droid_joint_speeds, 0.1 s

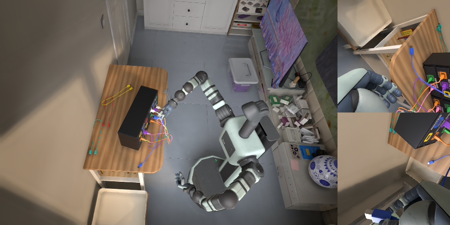R joints 140 71 72 116 41 -3 101, 547 -218 501, 72 63 29, 39 -1 -92, 3, tips 12 28 105, 14 49 106, 6 37 53, -8 36 47. L joints 121 25 2 115 -49 -1 59, 466 60 188, 3 -100 8, -50 5 87, 24, tips 12 -21 104, 18 -58 106, 3 -57 105, -10 -58 102. Torso joints 713. Base. Camera 734 484 1658, -19 -52 -83, -96 27 5

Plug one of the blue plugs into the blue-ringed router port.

[0.01, 0.03, 0.00, 0.01, 0.00, -0.01, -0.01, 1.00, -0.003, -0.050, 0.020, -0.005, 0.039, 0.018, 0.000, 0.000, 0.000, 0.000, 0.010, 0.001, 0.01, -0.01, 0.00, 0.02, 0.01, 0.02, 0.00, 0.71, 0.000, 0.000, 0.000, 0.000, 0.000, 0.000, 0.000, 0.000, 0.000, 0.000, 0.000, 0.000, 0.000, 0.000, 0.000, 0.00]
